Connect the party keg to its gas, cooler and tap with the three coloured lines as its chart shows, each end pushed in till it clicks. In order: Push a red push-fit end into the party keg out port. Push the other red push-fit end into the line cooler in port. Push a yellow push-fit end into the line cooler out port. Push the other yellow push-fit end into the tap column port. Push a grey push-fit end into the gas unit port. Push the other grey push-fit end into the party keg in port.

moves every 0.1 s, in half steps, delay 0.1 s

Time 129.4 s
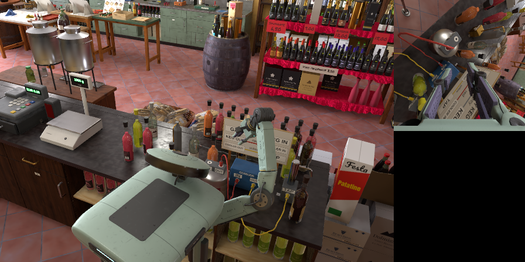C532 R559713575472583547467445577033e576735493

B503546500
B503547500
B503547501
B504546501
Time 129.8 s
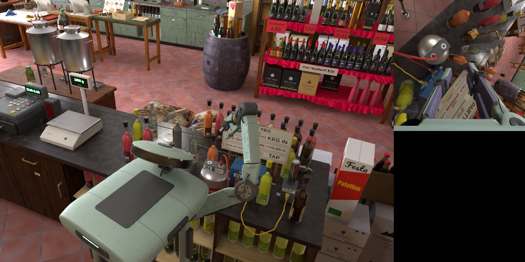C532 R543713588472583547467445577033e561735506

B504547501
B504544501
B503543501
B503542500
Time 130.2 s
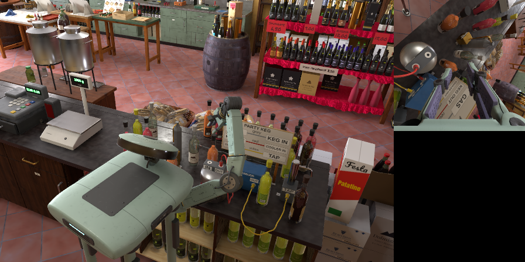C532 R528713601471583547466445577033e545735519

B503541500
B503541500
B503538501
B503536501
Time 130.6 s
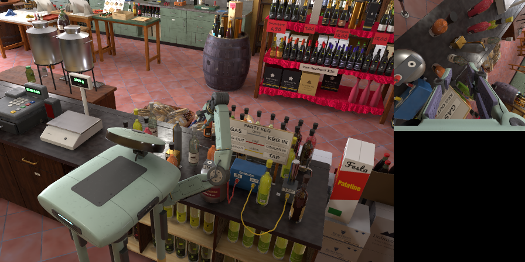C532 R514713611471583547466445577033e532735530

B503532501
B503530500
B502528500
B502525500
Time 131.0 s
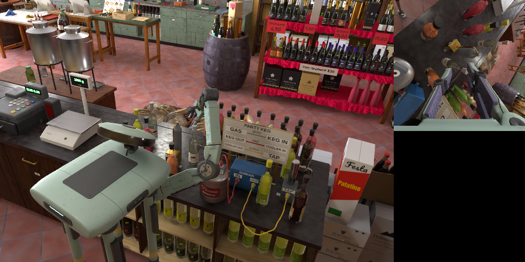C532 R503713621471583547466445576033e521735539

B501522500
B501518500
B501515501
B501512501
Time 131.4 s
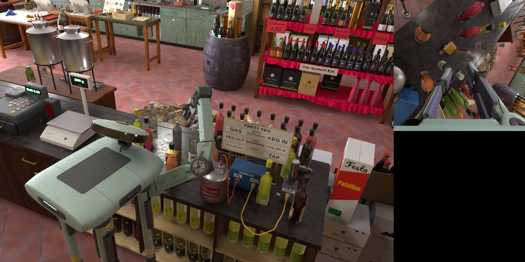C532 R495713627471583547466445576033e513735545

B501509500
hold
hold
hold
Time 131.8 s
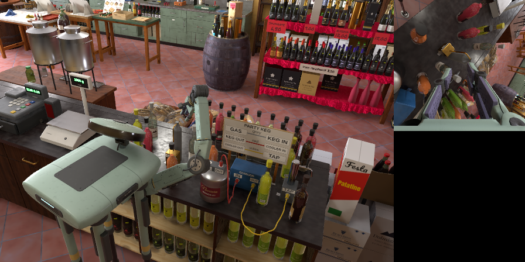C532 R492713629471583547466445576033e510735547

hold
hold
R498506513497500504500
R495514525492502506500
